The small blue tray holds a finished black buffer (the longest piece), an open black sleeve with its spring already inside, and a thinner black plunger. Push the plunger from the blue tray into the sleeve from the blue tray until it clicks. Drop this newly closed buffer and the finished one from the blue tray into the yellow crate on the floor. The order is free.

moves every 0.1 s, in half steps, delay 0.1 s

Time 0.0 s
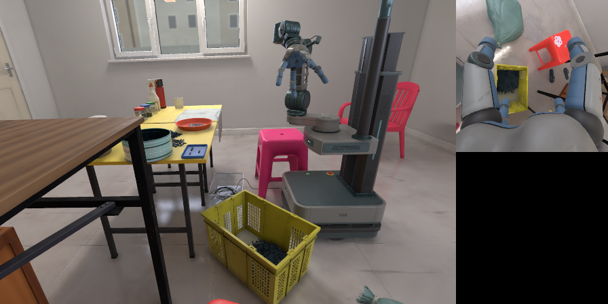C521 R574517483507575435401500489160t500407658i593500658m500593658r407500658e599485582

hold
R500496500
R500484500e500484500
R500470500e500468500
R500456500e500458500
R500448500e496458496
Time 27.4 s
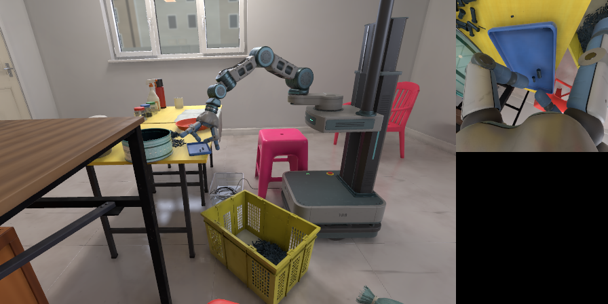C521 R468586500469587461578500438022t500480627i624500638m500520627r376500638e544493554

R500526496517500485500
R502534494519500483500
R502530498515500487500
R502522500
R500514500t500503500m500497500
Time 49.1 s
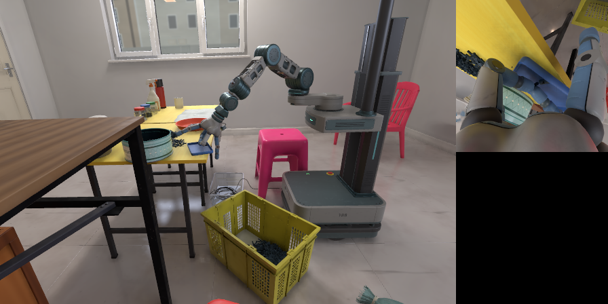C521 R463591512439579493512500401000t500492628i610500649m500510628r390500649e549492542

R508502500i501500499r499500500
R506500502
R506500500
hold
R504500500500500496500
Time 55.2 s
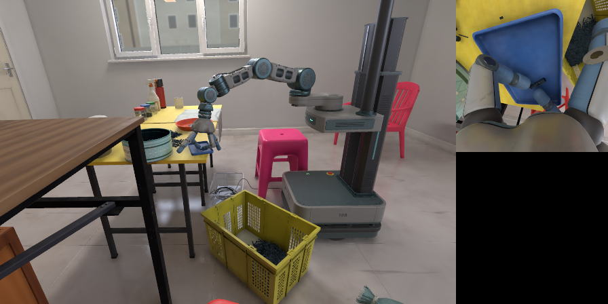C521 R468594499483597481575500434015t500483628i623500639m500517627r377500639e539506541

R500492500
R502484500500504500500t500492500i501500500m500508500
R502482502500518502500t500489500m500512500
R502482502500534504500t500490500
R504488502500552506500m500506500
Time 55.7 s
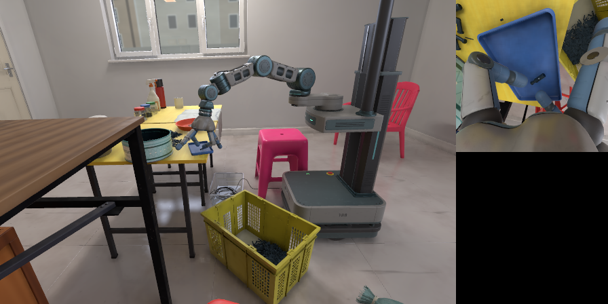C521 R468591499481597483569501427031t500475628i624500638m500524627r376500639e540503541

R504494504500566510500
R504496504500570510500e523486471
R504494504500570510500
R502494504500570510500
R504496500500570510500
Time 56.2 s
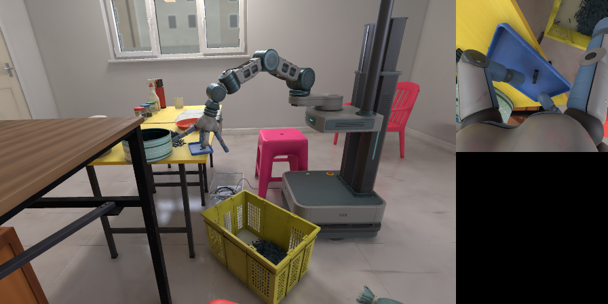C521 R468589501467594498514503401037t500472628i624500638m500528628r376500638e546497535

R504496502500572508500
R502496504500572508500
R502496504502570510500
R502496502502566510500
R502496502500554506500
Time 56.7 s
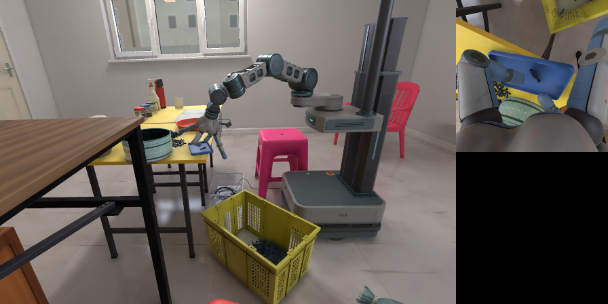C521 R469587502466592521451502413038t500472628i624500638m500528628r376500638e548502522

R502500502500538504500
R502500502
R502500500502504502500
hold
hold
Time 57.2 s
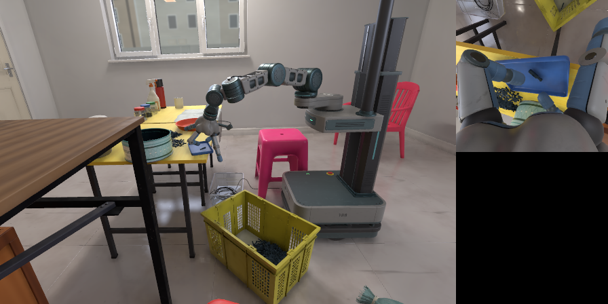C521 R469587503469591528432500427038t500472628i624500638m500528628r376500638e549512512

R500512498492496490500
R498524500483494481500
R494528504483494481500
R496526500487494487500
R498520498494496492500
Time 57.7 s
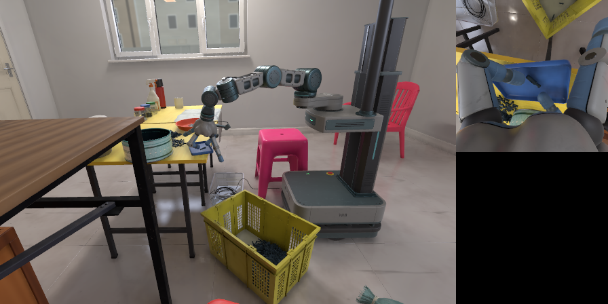C521 R469592502478596519435500424038t500472628i624500638m500528628r376500638e546514517

R498514502
hold
hold
R500504500t500505500m500495500
hold
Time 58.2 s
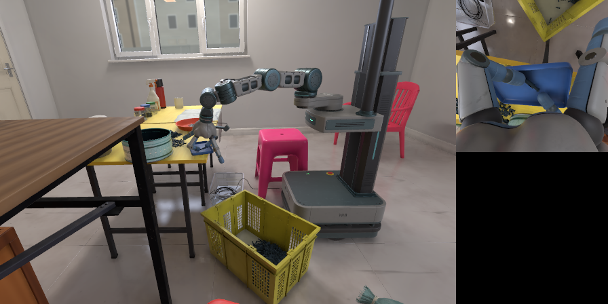C521 R469594502480597517435500424037t500472627i624500638m500528627r376500638e545517518

hold
Rt500502501
Rt500501499i499500501m500498498r501500501
Ri498500502r502500502
Rt500502499i497500503m500497498r503500502
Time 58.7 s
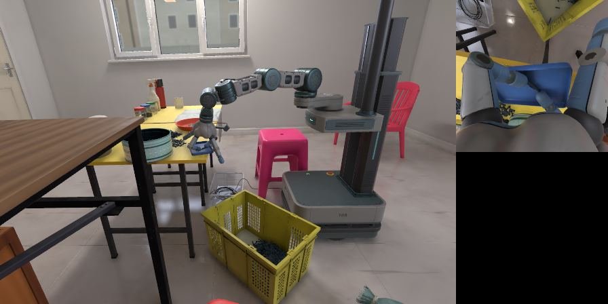C521 R469594502480597517435500424028t500477627i624500639m500524627r377500639e545517518

Rr503500502
Rr502500502
Ri499500501m500498500r504500503
Rt500501500
hold
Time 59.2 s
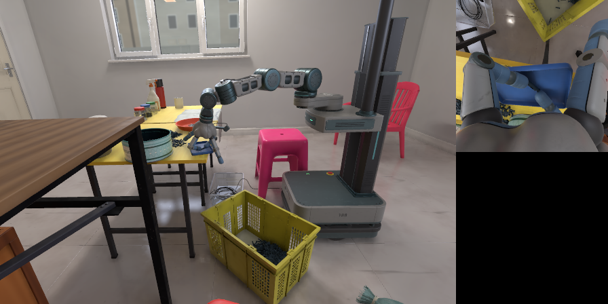C521 R469594502480597517435500424024t500478626i621500641m500521625r381500643e545517518

Rt500501500r501500501
Rm500499501
hold
Rt500501500m500499500
Rm500499500
hold
Rm500498500
hold
Rt500501499
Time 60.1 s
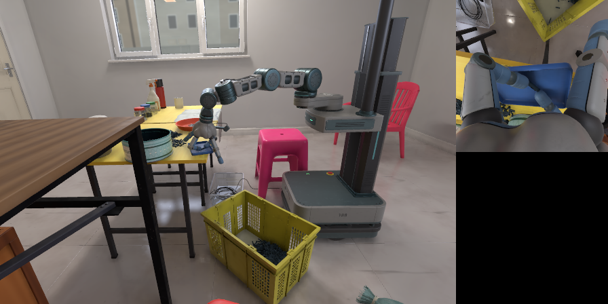C521 R469594502480596517435500424022t500479626i620500641m500520626r383500644e545517518

Rt500502499i499500501r501500500
hold
hold
hold
Rr500500501
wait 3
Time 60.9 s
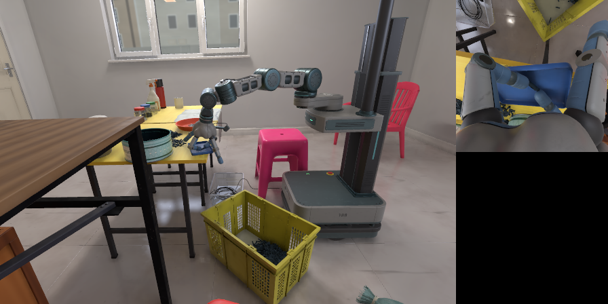C521 R469594502480596517435500424021t500480626i620500642m500520626r383500645e545517518

Rr497500498
hold
hold
hold
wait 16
R500500500t500501500m500499500
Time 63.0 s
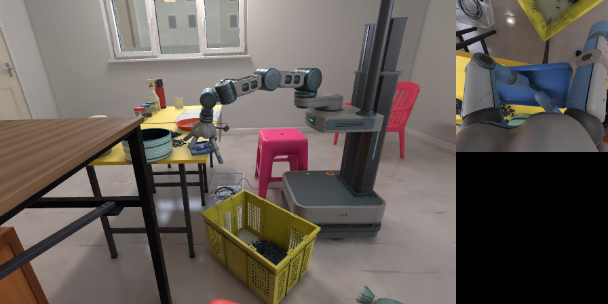C521 R469594502480597517435500424021t500480626i620500642m500520626r381500643e545517518

R498500498t500499500m500501500
R498500498t500497500m500503500
R500500498t500495500m500505500
R500494500t500494500i501500499m500506500r498500499
R500488500t500495501i503500497m500506501r497500497
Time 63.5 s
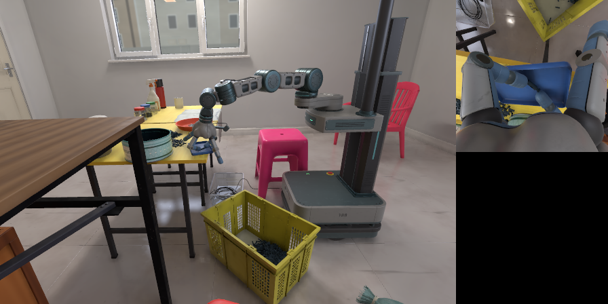C521 R469594502480597517435500424028t500476626i620500642m500523626r381500643e545518517

R500480500502496504500i504500497m500503501r496500496
R502476502504492508500e503454522
R504474504506486510500i502500498r497500497e507452520
R504478504509484512500
R504486500506490508500i501500499
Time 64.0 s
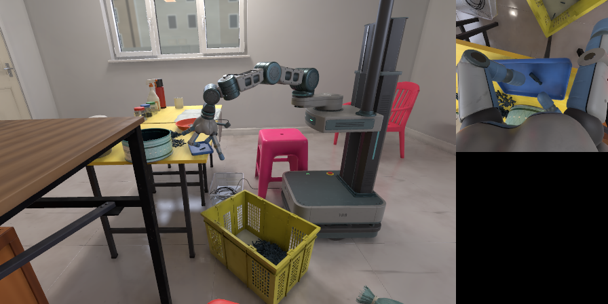C521 R469589502473594519441500419036t500472627i623500639m500527627r377500639e546510520

Ri501500499
hold
R500500500500500500500
R498496500500498502500t500505500m500495500
R492480492502486506500
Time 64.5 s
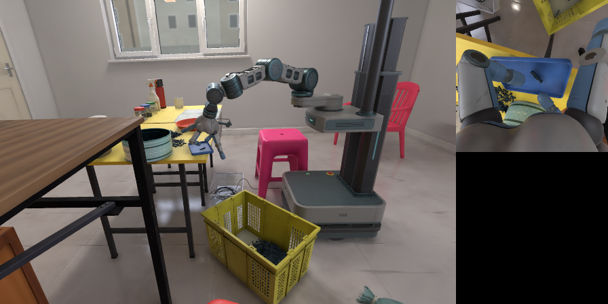C521 R469587502470593520444500417036t500472627i624500638m500527627r376500638e547507520

R483460483503474514500t500505500
R473436473505458522500t500501499m500498499
R464422466505444528500t500504497i497500502m500494496r503500502
R460428462505438530500t500501499i499500500m500498499r501500500
R458446462505440532500t500503498i497500503m500495497r503500503
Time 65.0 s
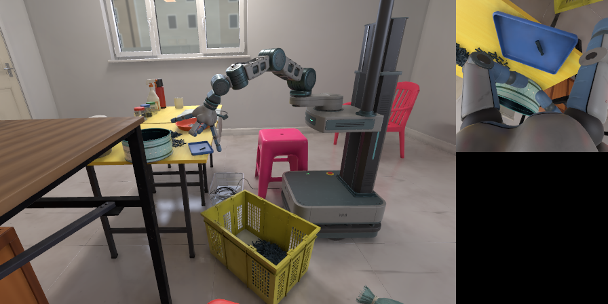C521 R462573495449585509477496403023t500479626i623500639m500520625r377500639e551497524

R460466464505442530500t500499502i502500498m500502502r498500498
R465480468503448526500m500502503
R477498481503466518500m500503503e497506528
R490514490500484510500e495518514
R496520496e496516506
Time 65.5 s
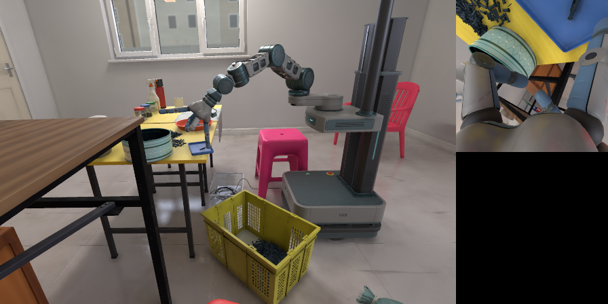C521 R453566487432573487520501402024t500478627i624500638m500521627r376500638e552493533

R498516500498498500500e494506500
R498510498e496502498
R496502494e498504496
R494500490e494512490
R491500488
